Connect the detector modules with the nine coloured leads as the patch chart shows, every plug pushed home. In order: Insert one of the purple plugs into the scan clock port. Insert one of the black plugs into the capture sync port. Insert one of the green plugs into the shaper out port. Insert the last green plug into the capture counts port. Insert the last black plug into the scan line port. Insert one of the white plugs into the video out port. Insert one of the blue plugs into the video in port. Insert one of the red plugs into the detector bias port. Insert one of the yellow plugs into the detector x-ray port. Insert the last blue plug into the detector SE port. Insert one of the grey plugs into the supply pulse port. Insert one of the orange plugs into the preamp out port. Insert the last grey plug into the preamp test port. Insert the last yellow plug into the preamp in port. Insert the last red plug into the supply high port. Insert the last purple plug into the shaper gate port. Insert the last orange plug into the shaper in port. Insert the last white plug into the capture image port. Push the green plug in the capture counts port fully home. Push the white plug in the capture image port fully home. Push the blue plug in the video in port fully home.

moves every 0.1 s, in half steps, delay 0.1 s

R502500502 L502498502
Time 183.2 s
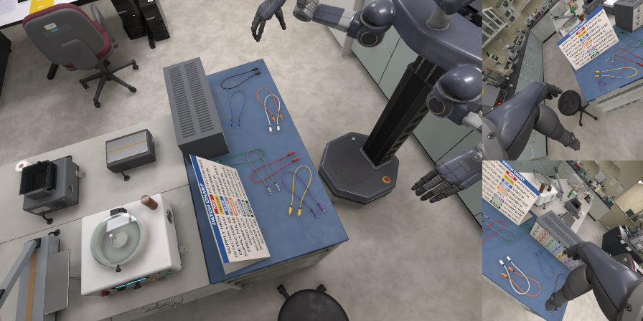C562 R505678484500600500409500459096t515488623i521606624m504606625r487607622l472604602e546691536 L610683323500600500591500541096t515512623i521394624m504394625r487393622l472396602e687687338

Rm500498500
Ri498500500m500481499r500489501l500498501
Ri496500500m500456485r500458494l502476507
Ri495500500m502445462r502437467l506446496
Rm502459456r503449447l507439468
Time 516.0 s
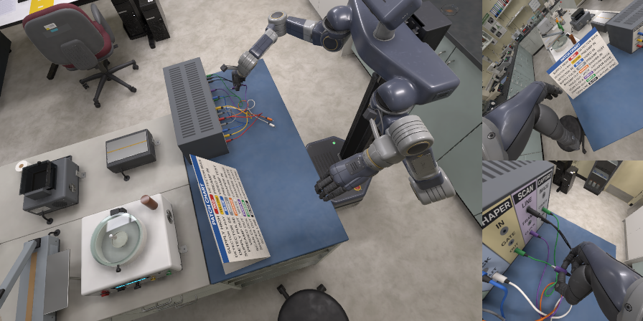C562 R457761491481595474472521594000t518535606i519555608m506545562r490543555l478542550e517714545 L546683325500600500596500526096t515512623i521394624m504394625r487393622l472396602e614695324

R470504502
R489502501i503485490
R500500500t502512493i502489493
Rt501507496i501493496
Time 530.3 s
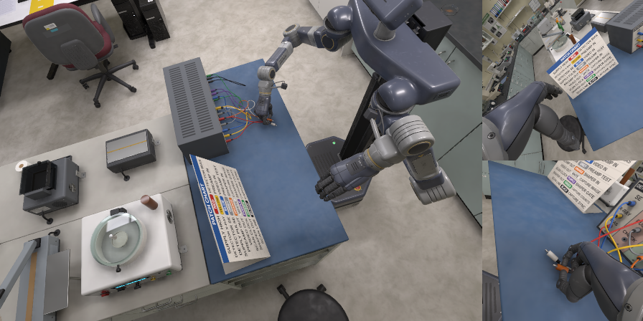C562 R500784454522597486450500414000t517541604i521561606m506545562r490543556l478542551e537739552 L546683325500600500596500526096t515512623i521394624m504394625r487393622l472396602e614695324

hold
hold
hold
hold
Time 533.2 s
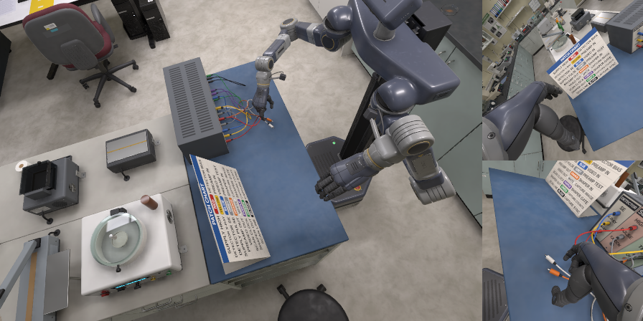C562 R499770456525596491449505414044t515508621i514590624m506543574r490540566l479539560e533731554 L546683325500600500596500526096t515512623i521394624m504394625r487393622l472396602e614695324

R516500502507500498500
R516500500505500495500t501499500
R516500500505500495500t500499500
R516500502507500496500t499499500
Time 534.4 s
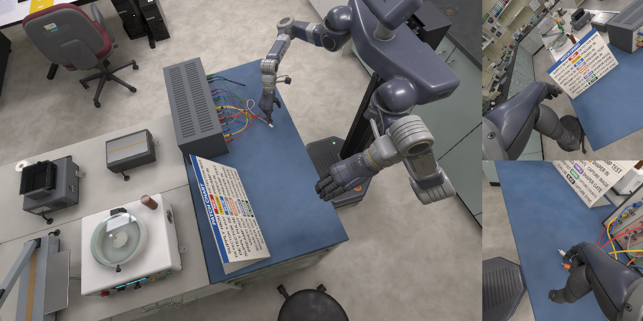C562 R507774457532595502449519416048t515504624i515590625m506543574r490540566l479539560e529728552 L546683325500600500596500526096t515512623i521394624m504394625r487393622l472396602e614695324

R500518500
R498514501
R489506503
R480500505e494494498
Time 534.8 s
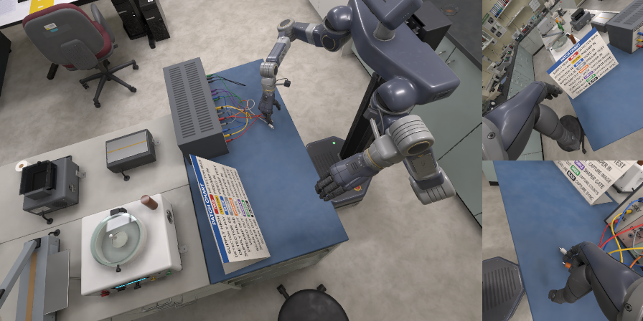C562 R507777457532595502449519416048t515504624i515589625m506543574r490540566l479539560e529730551 L546683325500600500596500526096t515512623i521394624m504394625r487393622l472396602e614695324

R472500503i500501500e487490494
R468500497i500502500
R470496488
R477492479t500501499i500499496
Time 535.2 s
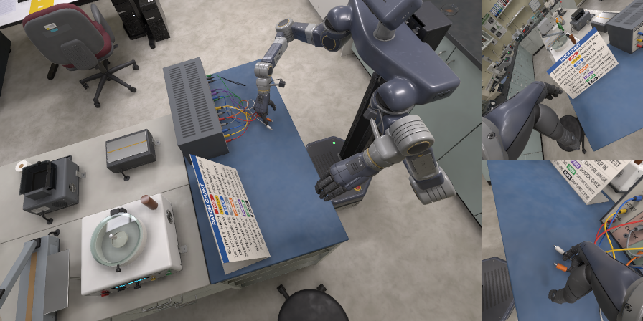C562 R500777456532595502449519416048t515504624i515589625m506543574r490540566l479539560e527729550 L546683325500600500596500526096t515512623i521394624m504394625r487393622l472396602e614695324

R487484486498500501500t501506493i501488482
R497478497t501511485i501488483
R499482504495500503500t500510484i501491488
R499490504495500505500t500510488i501490497
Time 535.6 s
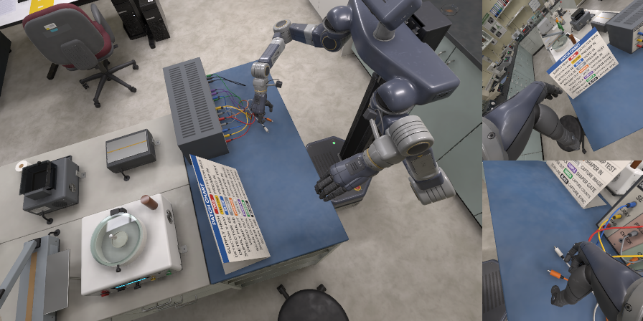C562 R497774454531595501449517416032t516513614i516578609m506543574r490540566l479539560e524728548 L546683324500600500596500526096t515512623i521394624m504394625r487393622l472396602e614695324

R498494506495500505500t501511495i501489500
R498494506493500504500i500495500
R499494504493500502500
R499494504495500503500t500501499i501496498m500500499r500500499l500500499
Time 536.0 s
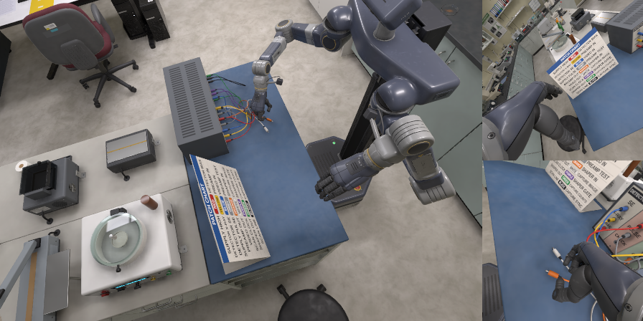C562 R497772454528596496449512415016t517524607i517568608m506543574r490540566l479539560e526729549 L546683325500600500596500526096t515512623i521394624m504394625r487393622l472396602e614695324

R499496504495500505500t499497500i500497500m500500501r500500501l501500500
R499496504493500504500t500501500
R498494506493500504500t501503501m500500501r500500501l500500501
R498494506495500505500t501504500
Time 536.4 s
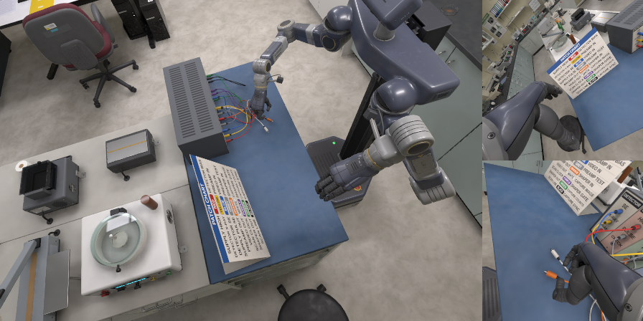C562 R496772455525596492448506415015t517525606i517566608m506543574r490540566l479539560e529731551 L546683325500600500596500526096t515512623i521394624m504394625r487393622l472396602e614695324

R499494504495500503500t500505498i501493497m500500498r500500498l500500499
R497494503493500502500t500501500i500499500m500501500r500500499l501500500
R497496503495500503500i500501500
R499498504497500503500t500499501m500500501r500500501
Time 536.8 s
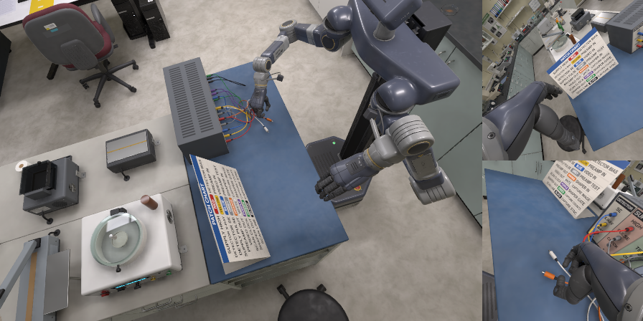C562 R495770455523597488448501415009t517529606i518563607m506544574r490540565l479539559e532732552 L546683325500600500596500526096t515512623i521394624m504394625r487393622l472396602e614695324

R501498502498500501500
Re501494504
hold
hold
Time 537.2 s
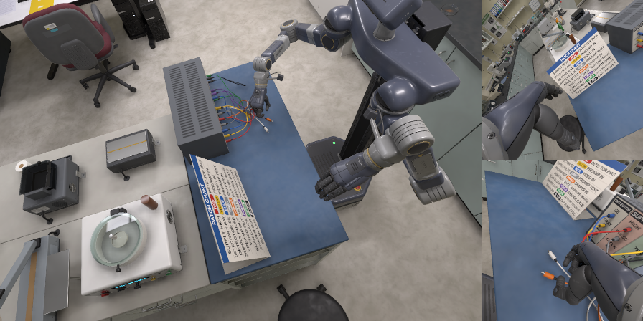C562 R495770455522597486448500414011t517528607i518566608m506543574r490540566l479539560e533732553 L546683325500600500596500526096t515512623i521394624m504394625r487393622l472396602e614695324

R504514499
R509530496
R514542495500498500500
R514546495
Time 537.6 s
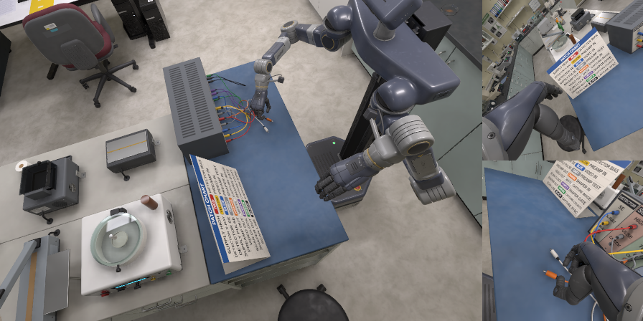C562 R496775455522597486448500414011t517528607i518566608m507543574r490540566l479539560e534734553 L546683325500600500596500526096t515512623i521394624m504394625r487393622l472396602e614695324

R511542497
R509532498
R504520499
R502512501
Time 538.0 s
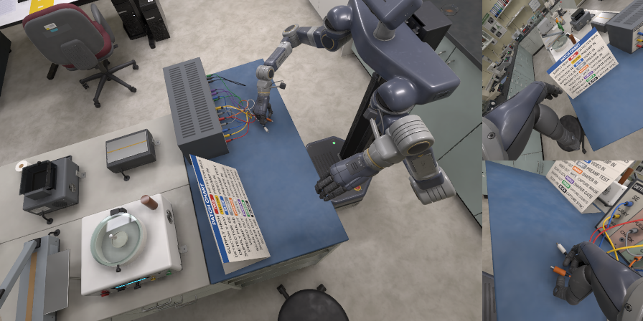C562 R498783454522597487449500414011t517528607i518566608m507543574r490540566l479539560e536739552 L546683325500600500596500526096t515512623i521394624m504394625r487393622l472396602e614695324

R502506501
hold
Rt500504500i500496500
Rt500505500i500495500
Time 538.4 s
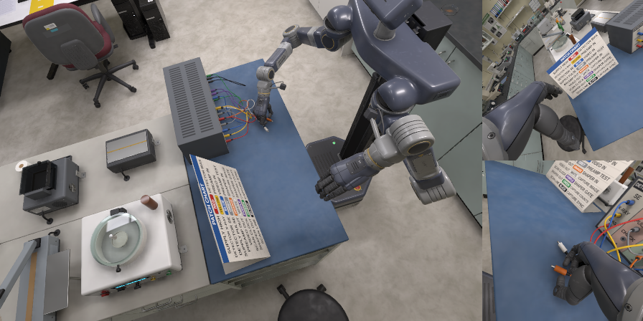C562 R498784454522597487449500414011t518529606i518565608m507543574r490540566l479539560e537739551 L546683325500600500596500526096t515512623i521394624m504394625r487393622l472396602e614695324

hold
Ri501495501
hold
Rt500501501i501495501
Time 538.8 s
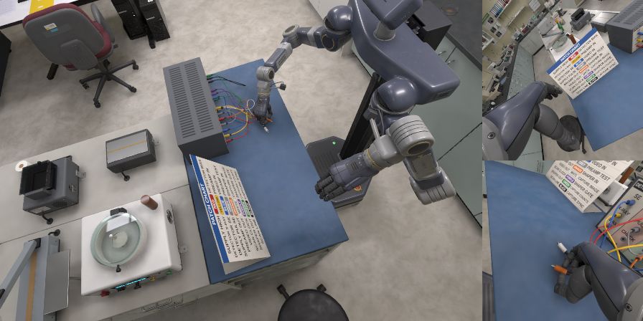C562 R498784453522597487449500414003t518533606i518560608m507543574r490540566l479539560e537739551 L546683325500600500596500526096t515512623i521394624m504394625r487393622l472396602e614695324

Rt500500501i499500500
Rt501505498i501493497m500500499r500500499l500500499
Rt501513493i502487492m500500497r500500497l500500497
Rt502518490i504483489
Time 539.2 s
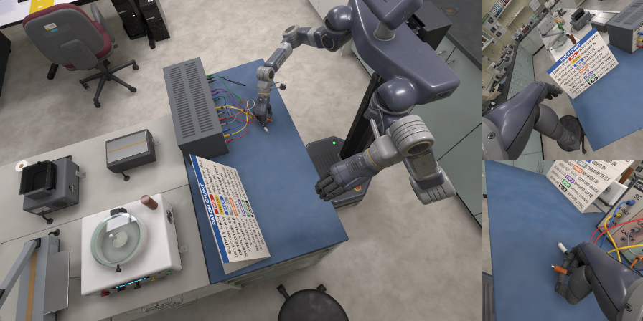C562 R498784453522597487449500414001t518534606i519557607m507543574r490540566l479539559e537739551 L546683325500600500596500526096t515512623i521394624m504394625r487393622l472396602e614695324

Ri502484490m500500497r500500497l501500497
Rm500500497r500500497l501500497
Ri503484490m500500497r500500497
Rm500500497r500500497l500500498
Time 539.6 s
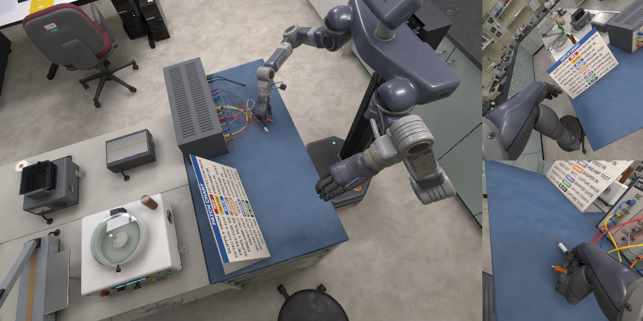C562 R498784453522597487449500414000t518536605i519556607m507543570r490540562l480539555e537739551 L546683325500600500596500526096t515512623i521394624m504394625r487393622l472396602e614695324

Rm500500497r500500497l500500498
hold
Rm500500497r500501498l500501498
R501500502
R501492502
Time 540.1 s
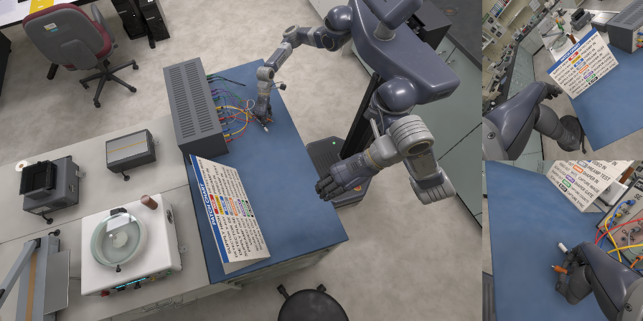C562 R498784453522597487449500414000t518536605i519556607m507543566r491540558l479539553e537739551 L546683325500600500596500526096t515512623i521394624m504394625r487393622l472396602e614695324

R501480502m500501498r499501499l500501499e491486504
R499456502500502500500t502514493i503486492e486474506
R496434507500506500500t501509496i502490495m500501498r499501498l500501499e485468508
R492422514501516498500t501507497i502492496m500501499r500501499l500501499e488464513
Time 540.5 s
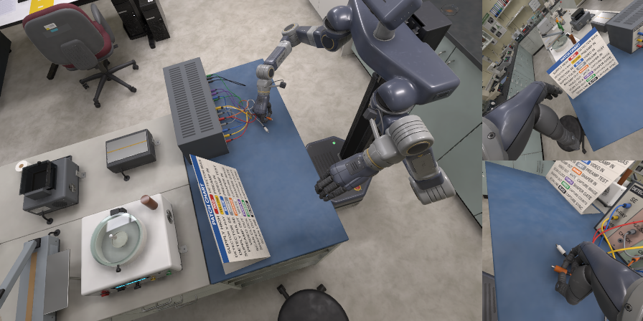C562 R498779454522597487448500414000t518536605i519556607m507544563r490541557l479541551e535737552 L546683325500600500596500526096t515512623i521394624m504394625r487393622l472396602e614695324

R488418522502528499500i502491496r500502499
R485432531502542499500t501509496i501490495
R485452539503554497500t501511494i501488493
R488470544504562495500t502513493i502487492
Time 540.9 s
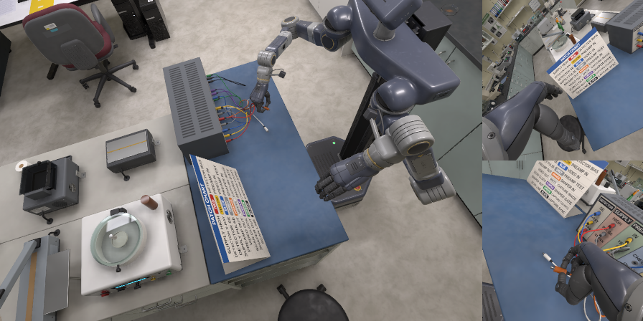C562 R495763458520597484432502427001t517535606i519556608m507545562r490543556l478542551e534729556 L546683325500600500596500526096t515512623i521394624m504394625r487393622l472396602e614695324

R491484547504566495500t502515492i503485491e516486517
R491490547502568494500t503517490i502484489e512490509
R492490545502570494500t503518489i503482488e501494502
R492488545502570492500e491496495
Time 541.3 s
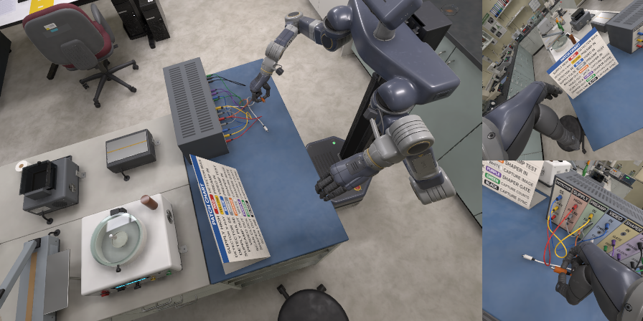C562 R492758468514596477405506468000t517535606i519556608m507545562r490543556l478542550e538726560 L546683325500600500596500526096t515512623i521394624m504394625r487393622l472396602e614695324

R490490545500570492500e484496491
R490490545500570494500i504483488e478494488
R492490543500570494500e475494487
R492490543500570494500
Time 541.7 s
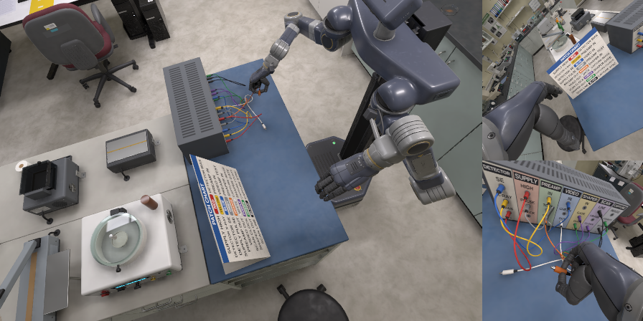C562 R489756477505596472403511521000t517535606i519555608m507545562r490543556l478542550e536726559 L546683325500600500596500526096t515512623i521394624m504394625r487393622l472396602e614695324

R492490543498568493500e471482486
R487490540498568493500e465452492
R477490537497568495500e462428494
R453492528497564495500e457422484
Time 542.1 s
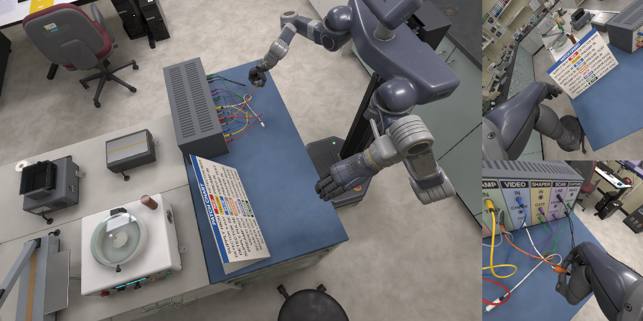C562 R486754487494595470427516567000t517535606i519555608m507545562r490543556l478542550e530721556 L546683325500600500596500526096t515512623i521394624m504394625r487393622l472396602e614695324

R428492520495558496500t503517491i504484490e455418475
R411490509496546499500t503518489i504483488e451430460
R404490503498534499500e454460456
R409492500498522499500e461488454
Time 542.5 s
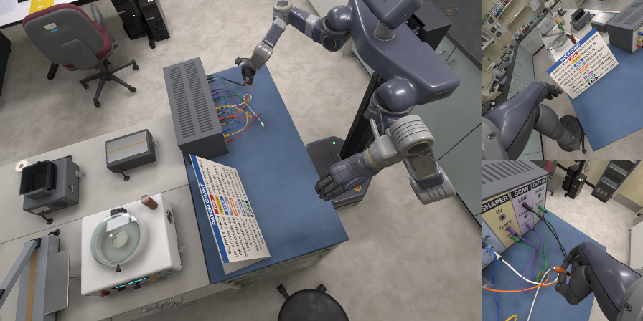C562 R471752491483595472462520590000t517535606i519555608m507545562r490543556l478542550e521704551 L546683325500600500596500526096t515512623i521394624m504394625r487393622l472396602e614695324

R421494499498510499500e469494462
R444496499499504502500
R466498501499502502500
R483498502t503517490i504484489
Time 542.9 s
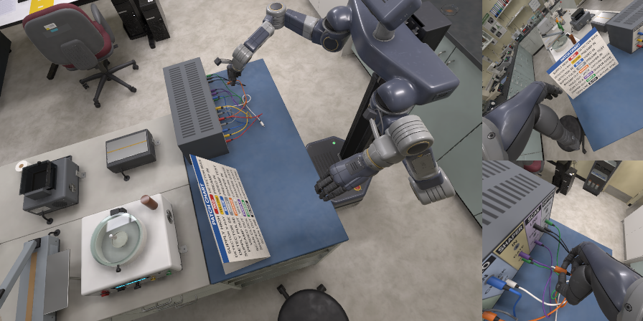C562 R453751491481595474473521594000t517535606i519555608m507545562r490543556l478542550e514702543 L546683325500600500596500526096t515512623i521394624m504394625r487393622l472396602e614695324

Rt502512494i503488493
Rt502508496i502491495r500501499
hold
Rt501509496
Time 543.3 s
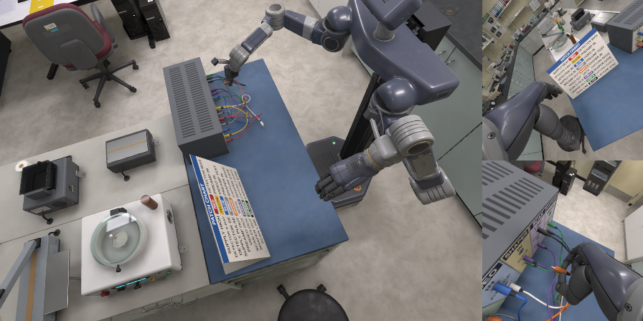C562 R451751491481594473473521594000t517535606i519556608m507545562r490543556l478542550e513702542 L546683325500600500596500526096t515512623i521394624m504394625r487393622l472396602e614695324

hold
hold
R490498497501502498500
R475500493501504498500
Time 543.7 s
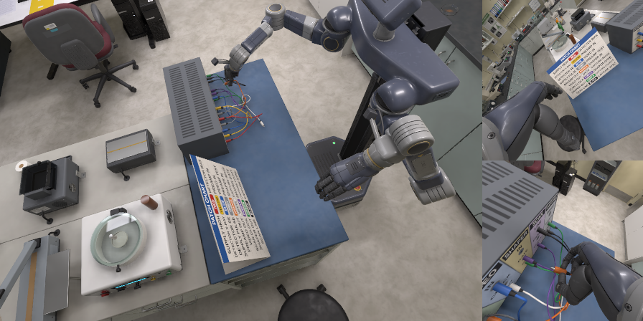C562 R451751491481594473473521594001t517535606i520555608m507545562r490544555l478542550e513702542 L546683325500600500596500526096t515512623i521394624m504394625r487393622l472396602e614695324

R461500489501506496500
R453500489502508494500
R457500490501508496500
R471500492502506499500t502510495r500500501e483492464
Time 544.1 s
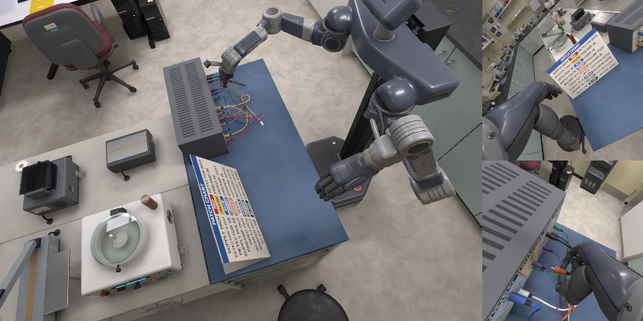C562 R443751489483595475478521595001t516535606i520555608m507545562r490544555l478542550e509702534 L546683325500600500596500526096t515512623i521394624m504394625r487393622l472396602e614695324

R487498496
Rt502509496
hold
R501500502
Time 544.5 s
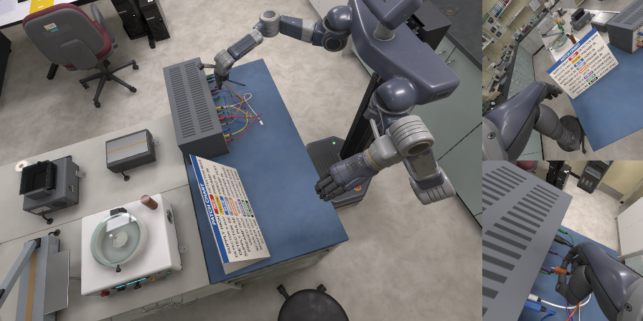C562 R439751487483596476481520596001t517535606i520556608m507545562r490543556l478542550e506701530 L546683325500600500596500526096t515512623i521394624m504394625r487393622l472396602e614695324

R499500502
R494500500500502500500
R484500498501504498500
R482500497501504498500
